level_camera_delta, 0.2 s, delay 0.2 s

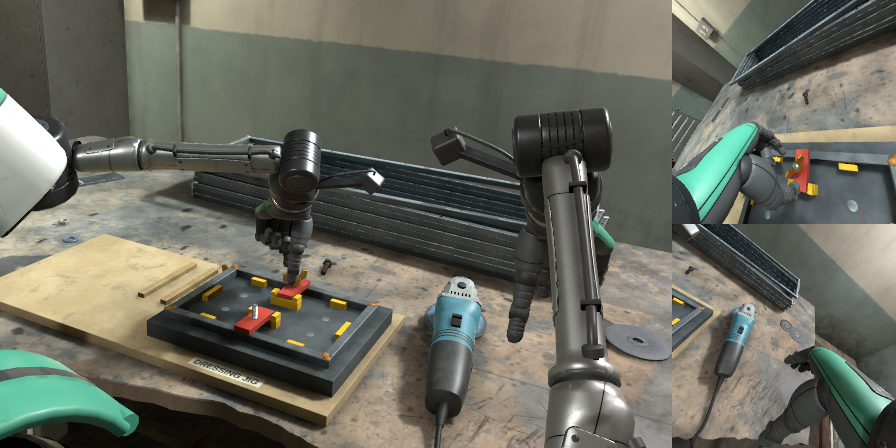R 226 297 582, -1 100 1, 56 0 83, 96, tips 15 -12 123, 21 106 124, 4 106 125, -13 107 122, -28 104 102. L -42 404 878, -4 100 -1, 18 0 -98, 27, tips 15 -17 124, 15 -76 125, 6 -44 74, -10 -40 66, -22 -39 59. Base. Camera 500, 2 35 94, 100 -7 0

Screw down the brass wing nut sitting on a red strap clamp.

R500500500 L498484495500506500499t500499500i501500500m500500500r500500500l500500500 B500500500
